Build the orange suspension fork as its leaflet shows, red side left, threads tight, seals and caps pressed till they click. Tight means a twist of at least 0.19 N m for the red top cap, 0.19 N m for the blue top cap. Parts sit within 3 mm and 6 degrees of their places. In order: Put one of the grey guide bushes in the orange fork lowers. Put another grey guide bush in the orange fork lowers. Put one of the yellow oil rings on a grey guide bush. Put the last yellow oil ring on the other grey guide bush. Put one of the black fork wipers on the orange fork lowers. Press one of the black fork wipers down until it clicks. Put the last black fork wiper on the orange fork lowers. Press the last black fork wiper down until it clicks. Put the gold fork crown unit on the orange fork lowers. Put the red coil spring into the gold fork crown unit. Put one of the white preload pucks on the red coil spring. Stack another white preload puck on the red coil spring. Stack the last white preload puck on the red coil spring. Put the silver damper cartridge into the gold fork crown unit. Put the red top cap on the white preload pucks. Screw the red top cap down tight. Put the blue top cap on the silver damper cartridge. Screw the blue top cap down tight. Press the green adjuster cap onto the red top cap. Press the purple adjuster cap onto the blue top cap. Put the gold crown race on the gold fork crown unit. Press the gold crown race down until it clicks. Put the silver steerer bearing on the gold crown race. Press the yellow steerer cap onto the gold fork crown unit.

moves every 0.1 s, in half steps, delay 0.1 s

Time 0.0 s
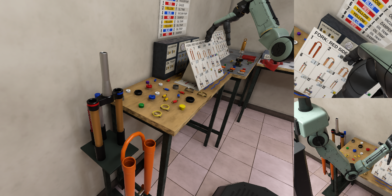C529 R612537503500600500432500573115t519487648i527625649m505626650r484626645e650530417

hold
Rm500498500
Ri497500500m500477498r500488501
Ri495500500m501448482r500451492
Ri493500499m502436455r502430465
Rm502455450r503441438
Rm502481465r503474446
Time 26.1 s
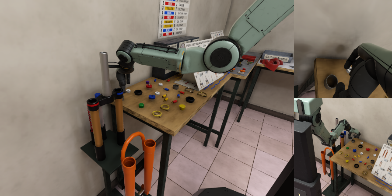C529 R472594439500600503477497597026t522525629i522588631m508552590r487548580e562529374

hold
hold
hold
hold
R502498499
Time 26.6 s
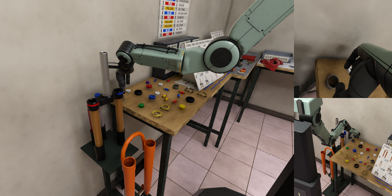C529 R472594439499600503477497597026t522525629i522588631m508552590r487548580e562529374

hold
hold
hold
R498520496
R496540493
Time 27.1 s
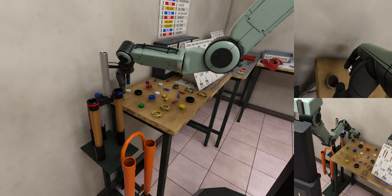C529 R472594439499600503477497597026t522525629i522588631m508552590r487548580e562529374

R496548493
R497542495
R501526497
hold
R500500500
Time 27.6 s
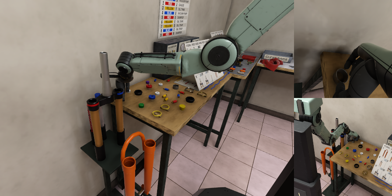C529 R471604438499600503477497597026t522525629i522588631m508552590r487548580e560527374

hold
hold
Rt500502500i500498500
Rt500505500i500495500
Ri501495500
Rt500504500i501495500
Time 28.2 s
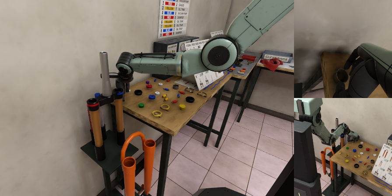C529 R471604438499600503477497597021t522528629i522585631m508552590r487548580e560527374

Ri501495500
Rt499500500i500499500
Rt500500499i500497498m500500499r500500499
Rt500501499m500500497r500500497
Rt501503499i501495499m500500496r500500496
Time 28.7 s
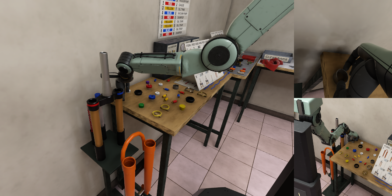C529 R471604438499600503477497597018t522529628i523581630m508552589r487548579e560527374

R500498500m500500496
R500494500m500500497r500501497
R500484500t500503499m500500497
R500476500t500504498r500501498
R500484500t500506498i501493498m500500497r500501498
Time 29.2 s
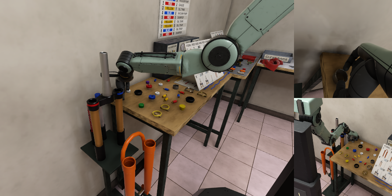C529 R471601438499600503477497597017t523530629i523580631m508553583r487549574e561528373

R500494500
Rt500506498i501491497m500500497r500501497
hold
R503496501t500508497i501491496m500501498r500501497
R521470509496510502500
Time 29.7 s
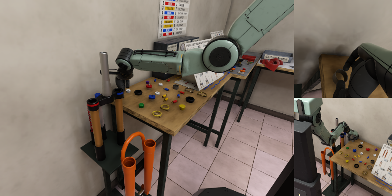C529 R471600438499600503477497597017t523530629i523580632m508553580r486551571e561528373

R543444513493518504500t500509496i502490495m500501498r500501498
R561442499492522507500
R571452480489522506500m500500498r500500499
R572464457488520504500
R570478435488520504500
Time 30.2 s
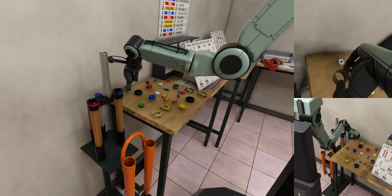C529 R484588437494600497492502600017t523530629i523580631m508554577r486552568e571534371

R564492420490520503500
R557502412491520500500
R550512407491518500500
R544518404493518499500
R536524403494516497500
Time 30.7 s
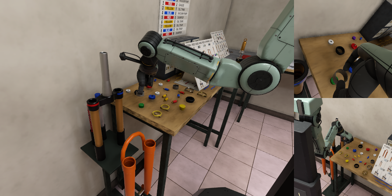C529 R500586415489599491511510599017t523531629i523580631m508554577r486551568e587541360

R529528402495516496500
R524532401495516496500
R519536401497516495500
R510540401499516494500
R503542401502516495500
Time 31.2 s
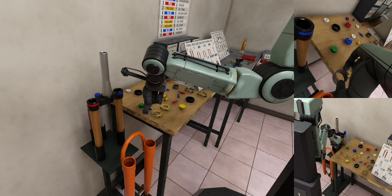C529 R508594388490599490526512596017t523531629i523580631m508554577r486551568e595542353

R493546404501518493500
R482550407502518492500
R473548424504516491500
R467542443505514493500
R465538455503512494500
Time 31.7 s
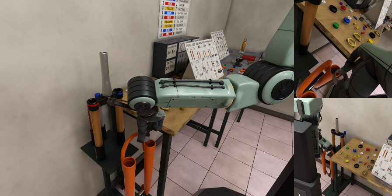C529 R504608361496600497544505590017t523531629i523580631m508554577r486551568e579539346

R465534464503510494500
R465528478503508496500
R465524485503506496500
R468524488503506496500
R475526484504504498500
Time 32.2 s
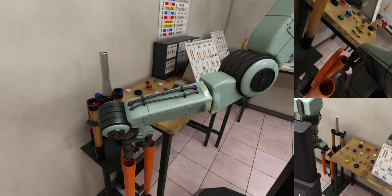C529 R494617354501600501551499586017t523531629i523580631m508554577r486551568e559529341

R482528480
R490518485
R496506493
Rt499508497m500500499r500500499
Rt498506498i501492497
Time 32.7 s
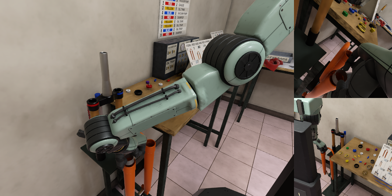C529 R491622351501600503553497585017t523531629i523580631m508554577r486551568e551523338

Rt499504498i501494497
hold
Rm500500501r500500501
Ri501494498
hold
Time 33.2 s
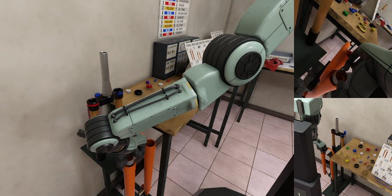C529 R491622351501600502552497585017t522531629i523580631m508554576r486551567e551524338

hold
R499504503
R500508504
R500514504
R499518503
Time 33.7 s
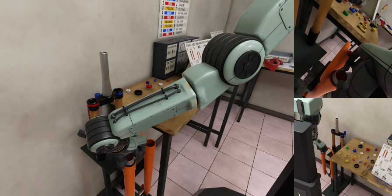C529 R491623352501600502552497585017t522531629i523580631m508554577r486551568e550523338

R498520501
R499520498t500505498i501493497
R502514499t500506498i502492497m500500499r500500499e448452487
R503506501t500507497i502491496e461462491
Rt500508497i502490496e482484496
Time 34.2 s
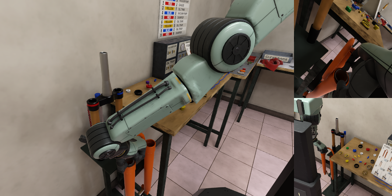C529 R491628352501600503552497585017t522531629i523580631m508554576r486551568e539512335

Rt500505498i501493497
R503502501t500506498i501492497
Rt500507497i501491496
hold
Rt500504499i501495499
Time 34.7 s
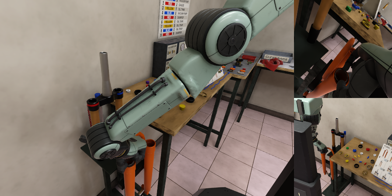C529 R491628352501600502552498585017t522531629i523580631m508554576r486551567e538511335

Rt500499500i501500500e510512501
Ri500501500
Rt500499500
Rt500498500i500502500
Rt500497500i500503500
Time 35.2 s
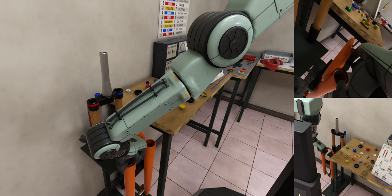C529 R491628352501600502553497585018t522530629i523580631m508554576r486551567e539513336

R502500499t500493500i499508500m500500501r500499501
Rt499493501i498509500m500499507r500498506
Ri498508500m500498509r500497508
Rt500499500i499502500m500499509r500498508
Rt500502500i500498500m500500507r500499506
